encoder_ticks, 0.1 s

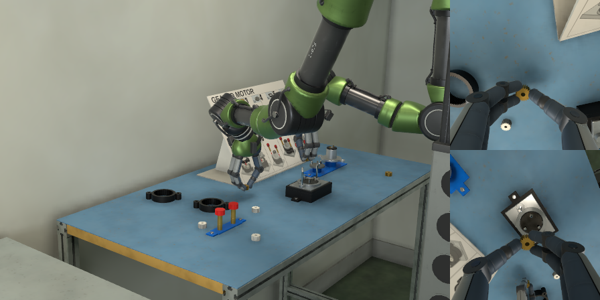R joints -10 -10 117 -24 -76 -142, 445 -201 120, -3 1 -100, -88 48 3, 10, tips 0 -13 144, 12 14 146, -12 14 146. L joints -23 24 62 40 -85 90, 543 -47 45, 0 1 -100, -32 -95 0, 10, tips 0 14 144, 12 -13 146, -12 -14 146. Torso joints 768. Base. Camera -541 1368 646, 61 -74 -27, -77 -64 1
1938,1934,3375,1780,1183,428,10,0,-13,144,12,14,146,-12,14,146,1791,2318,2755,2501,1085,3075,10,0,14,144,12,-13,146,-12,-14,146,768,0,0,2048

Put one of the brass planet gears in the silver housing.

1941,1927,3331,1776,1232,447,0,0,-3,140,12,5,143,-12,4,143,1791,2319,2754,2502,1085,3074,0,0,4,140,12,-6,144,-12,-4,142,768,0,0,2048
